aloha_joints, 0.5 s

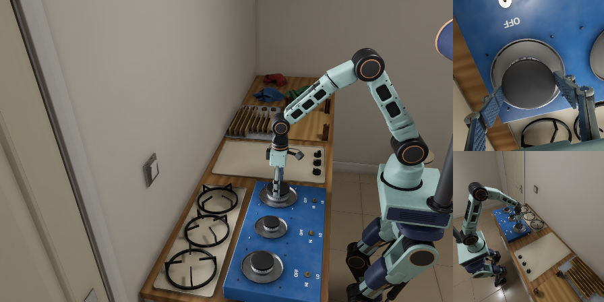R joints -8 26 2 108 -1 46 9, 492 72 977, 1 0 -100, 0 100 0, 93. Torso joints 391. Base. Camera 339 1294 1886, 24 -82 -51, -97 -25 -5
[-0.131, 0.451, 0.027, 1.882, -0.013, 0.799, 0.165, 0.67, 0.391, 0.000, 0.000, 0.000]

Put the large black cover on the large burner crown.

[-0.125, 0.452, 0.028, 1.893, -0.010, 0.786, 0.157, 0.60, 0.391, 0.000, 0.000, 0.000]
